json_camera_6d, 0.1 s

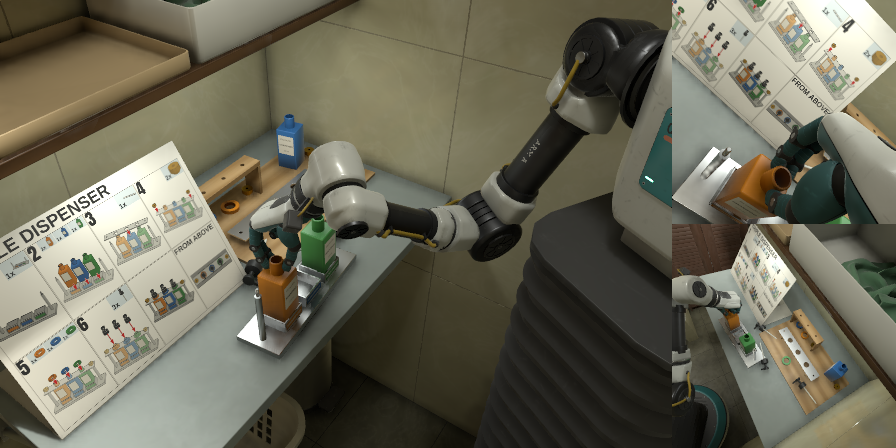R -99 63 970, 0 80 61, -91 -25 34, 16, tips 15 29 124, 23 62 125, 6 58 125, -10 43 56, -22 41 51. Base. Camera 808, 0 -77 -63
{"arm": {"position": [-0.099, 0.063, 0.970], "rotation": [-0.421, 0.550, -0.721, -0.907, -0.252, 0.337], "gripper": 0.016, "thumb": [0.015, 0.029, 0.124], "index": [0.023, 0.062, 0.125], "middle": [0.006, 0.058, 0.125], "ring": [-0.010, 0.043, 0.056], "little": [-0.022, 0.041, 0.051]}, "base": [0.000, 0.000, 0.000]}

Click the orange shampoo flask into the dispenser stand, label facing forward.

{"arm": {"position": [-0.099, 0.067, 0.973], "rotation": [-0.421, 0.550, -0.722, -0.907, -0.252, 0.337], "gripper": 0.001, "thumb": [0.015, 0.038, 0.122], "index": [0.022, 0.056, 0.124], "middle": [0.007, 0.055, 0.124], "ring": [-0.010, 0.043, 0.056], "little": [-0.021, 0.040, 0.052]}, "base": [0.000, 0.000, 0.000]}
